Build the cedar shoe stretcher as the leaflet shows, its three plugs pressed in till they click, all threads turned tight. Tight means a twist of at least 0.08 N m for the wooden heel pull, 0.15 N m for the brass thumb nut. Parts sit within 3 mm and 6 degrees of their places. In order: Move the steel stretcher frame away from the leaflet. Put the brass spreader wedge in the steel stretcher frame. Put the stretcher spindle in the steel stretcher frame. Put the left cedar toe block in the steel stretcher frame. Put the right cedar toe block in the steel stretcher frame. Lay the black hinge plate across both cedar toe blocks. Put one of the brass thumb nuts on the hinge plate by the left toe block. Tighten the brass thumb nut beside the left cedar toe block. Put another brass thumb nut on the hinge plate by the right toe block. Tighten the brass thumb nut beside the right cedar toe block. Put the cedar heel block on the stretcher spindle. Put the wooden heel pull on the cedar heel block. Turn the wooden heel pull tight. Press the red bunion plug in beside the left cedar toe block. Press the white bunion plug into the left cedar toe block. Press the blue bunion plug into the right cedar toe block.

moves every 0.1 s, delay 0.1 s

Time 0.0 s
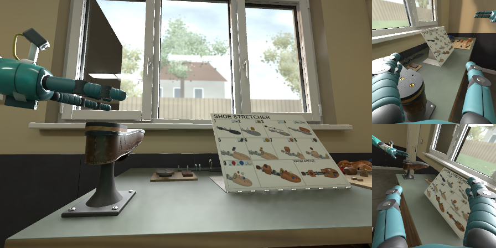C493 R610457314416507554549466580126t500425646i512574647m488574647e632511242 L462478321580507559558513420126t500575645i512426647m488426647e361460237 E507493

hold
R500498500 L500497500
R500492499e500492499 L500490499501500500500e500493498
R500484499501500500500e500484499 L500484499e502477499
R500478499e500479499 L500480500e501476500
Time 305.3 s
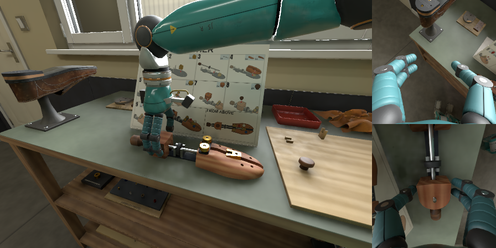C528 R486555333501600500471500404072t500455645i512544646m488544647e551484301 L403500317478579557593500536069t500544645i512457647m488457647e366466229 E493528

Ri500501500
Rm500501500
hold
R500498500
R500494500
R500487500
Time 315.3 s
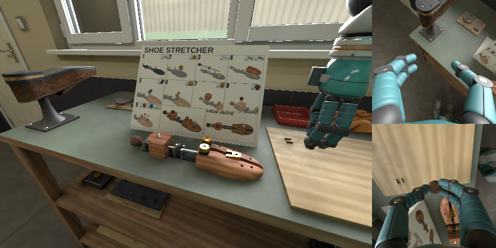C527 R564536316500600501462501407017t500483645i512517646m488517646e622460271 L401497316478579557593500536069t500544645i512457647m488457647e363463228 E493528

R488489508503475500500
R487491508504474499500
R487493507506474499500
R486494507507475499500
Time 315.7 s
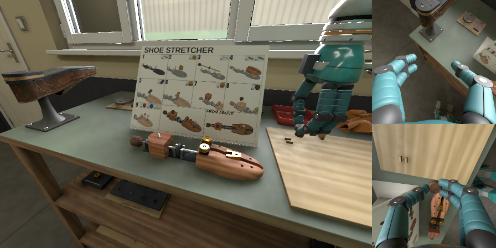C527 R559532319500600507500507400017t500483645i512517646m488517646e620460274 L401498316478579557593500536069t500544645i512457647m488457647e363463228 E493528

R486494507507475498500
R486495507508475498500e494496506
R486495507509475498500
R486496507509476497500
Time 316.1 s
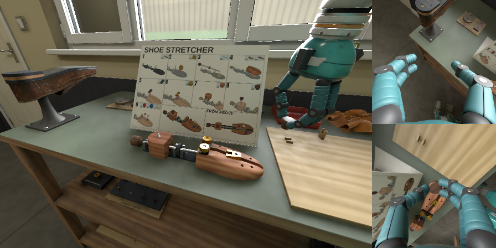C528 R555533324498598519538518409017t500483645i512517646m488517646e620462278 L403501317478579557593500536069t500544645i512457647m488457647e366466229 E493528

R485496506509477496500
R484497506510476496500
R484498506510476496500
R485498505510477495500
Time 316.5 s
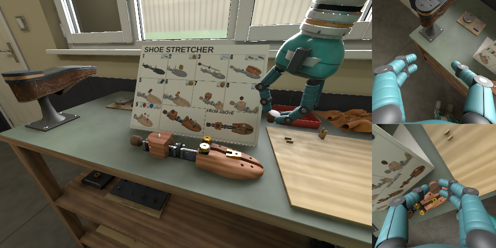C528 R548531327495595532569526432017t500483645i512517646m488517646e618463280 L403500317478579557593500536069t500544645i512457647m488457647e366466229 E493528

R484498505511477494500
R484498505511477494500
R484499505510477494500
R484499505510478493500e493499506
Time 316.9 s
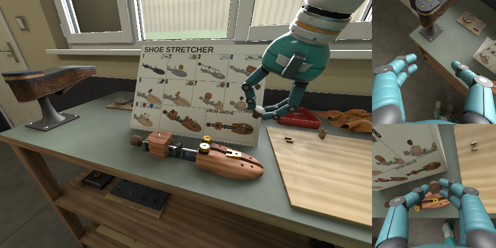C528 R541530329491589544590527465017t500483645i512517646m488517646e616464282 L403500317478579557593500536069t500544645i512457647m488457647e366466229 E493528

R483499505510478492500
R482499504509478491500
R482500504507477490500
R481499505505477490500
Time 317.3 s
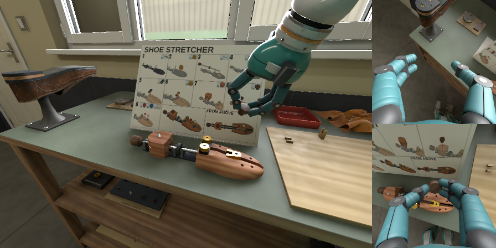C528 R533530332486584552599516502017t500483645i512517646m488517646e612464285 L403501317478579557593500536069t500544645i512457647m488457647e366466229 E493528

R481499505503477489500
R481499503502477489500
R480499503501477489500t500510497i500490496
R480500503501477488500e481491512
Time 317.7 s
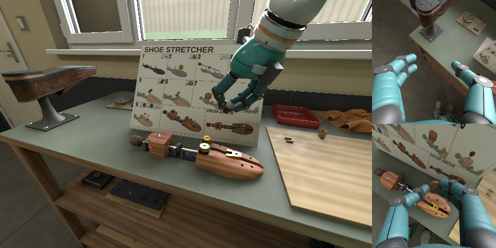C528 R524530333483585549593498536017t500483645i512517646m488517646e605463290 L403500317478579557593500536069t500544645i512457647m488457647e366466229 E493528

R480500503500477488500
R480500503498477488500
R480501502497476488500
R481501502497476489500
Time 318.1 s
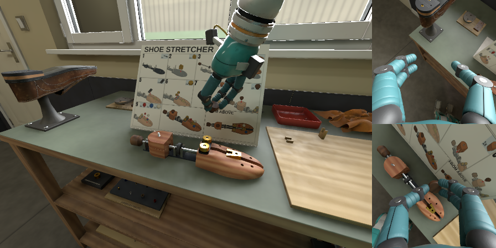C528 R515530334483589541573483566017t500482646i512516646m488516646e596459295 L403500317478579557593500536069t500544645i512457647m488457647e366466229 E493528

R481500502496477489500
R480501501496477489500
R480501501495476490500
R480502501494476490500
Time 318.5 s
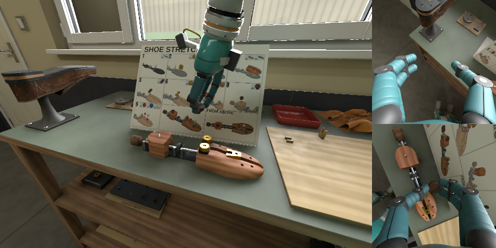C528 R508530335485594532547479586017t500482646i512516646m488516646e588458298 L403500317478579557593500536069t500544645i512457647m488457647e366466229 E493528

R480502500494476491500
R481503500494476491500
R481502500494476491500
R480502499494476492500
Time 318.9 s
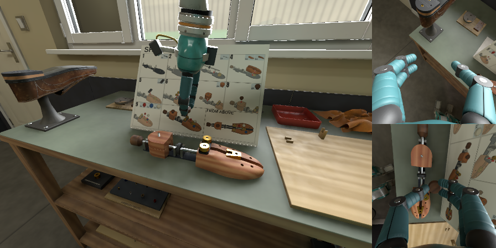C528 R498531335491598516505484599017t500482646i512516646m488516646e573459302 L403500317478579557593500536069t500544645i512457647m488457647e366466229 E493528

R481504499493476493500
R481505499493475493500
R481506498494475494500
R481506498495476496500
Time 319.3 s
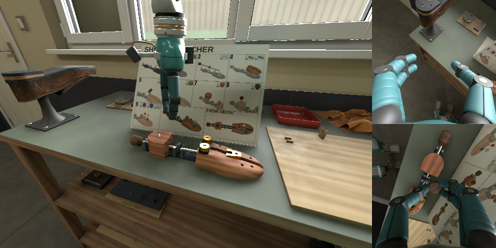C528 R490533334498600504468495595017t500482646i512516646m488516646e559462303 L403500317478579557593500536069t500544645i512457647m488457647e366466229 E493528

R485507498496480497500
R488508498498484498500
R490510499500491500500
R493511499500497500500
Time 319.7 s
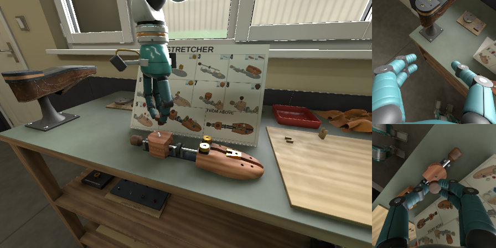C528 R484537333501600500446500584017t500482646i512516646m488516646e551465303 L403500317478579557593500536069t500544645i512457647m488457647e366466229 E493528

R496507499500499500500
hold
hold
hold
hold
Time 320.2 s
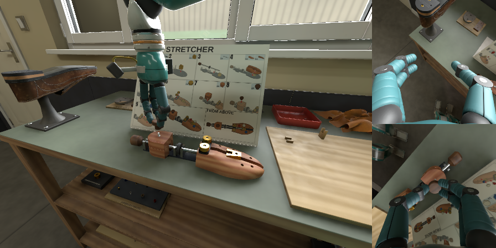C528 R483539333501600500446500584017t500482646i512516646m488516646e550467303 L403500317478579557593500536069t500544645i512457647m488457647e366466229 E493528

Rt500511496i500492497
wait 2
R501505501
R501508502500500501500
R501507502
hold
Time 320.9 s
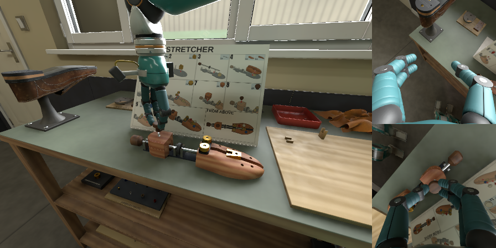C528 R484541334500600500446500584017t500482646i512516646m488516646e550468303 L403500317478579557593500536069t500544645i512457647m488457647e366466229 E493528

R500501500
R500502499
R500504499
R500506500
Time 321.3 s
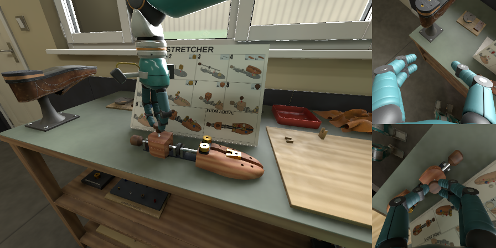C528 R484542333500600500446500584017t500482646i512516646m488516646e550469303 L403500317478579557593500536069t500544645i512457647m488457647e366466229 E493528

R500506500
R500506500
R500506500
R500505500
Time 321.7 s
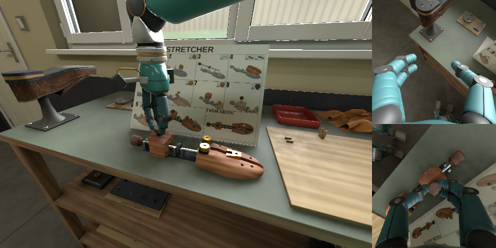C528 R483544333500600500446499584017t500482646i512516646m488516646e550470303 L403500317478579557593500536069t500544645i512457647m488457647e366466229 E493528

hold
R501504501
hold
Rm500493499
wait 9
R501503501t500514494i500491497m500492497
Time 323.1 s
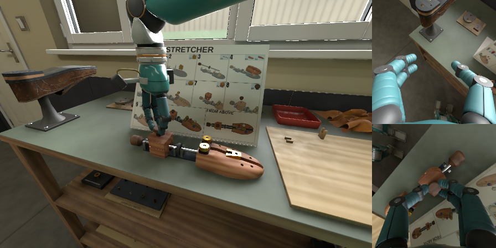C528 R483544333500600501446499584017t500482646i512516646m488516647e549470303 L403500317478579557593500536069t500544645i512457647m488457647e366466229 E493528

R501502501499504500500t500516494i500490497m500490497
R501502500499523500500t500516493m500490496e499497499
R500502500500543499500
R500502500500553499500i500489496
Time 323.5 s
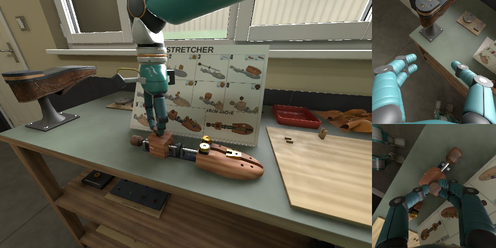C528 R483544333500600500476500597016t500483645i512516646m488516646e549469302 L403500317478579558593500536069t500544645i512457647m488457647e366466229 E493528

R500502500500555499500
R500502501500554499500
R500502501499554499500
R500502500499554499500
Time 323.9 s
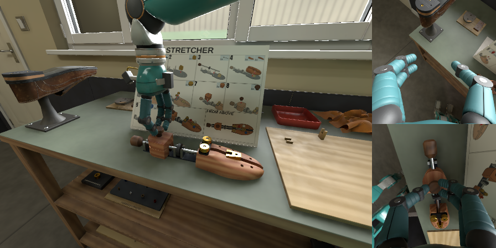C527 R481541332500600500554500584016t500483645i512516646m488516646e546465301 L401497316478579557593500536069t500544645i512457647m488457647e363463228 E493528

R500502501500555499500
R500502501500554499500
R500502501500554499500
R500502501500555499500
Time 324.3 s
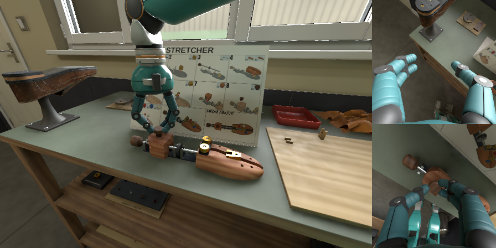C527 R481542333500600500598500518016t500483645i512516646m488516646e545465301 L401497316478579557593500536069t500544645i512457647m488457647e363463228 E493528

R500502501500555499500e498495500
R500502501500555499500
R500502501500554500500
R501502501500554500500
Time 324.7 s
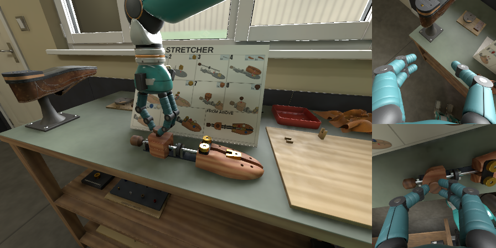C528 R483545334500600500580500440016t500483645i512516646m488516646e547466302 L403500317478579557593500536069t500544645i512457647m488457647e366466229 E493528

R501502501499554499500
R501502501499554499500
R501502501500555499500
R501502501500554499500
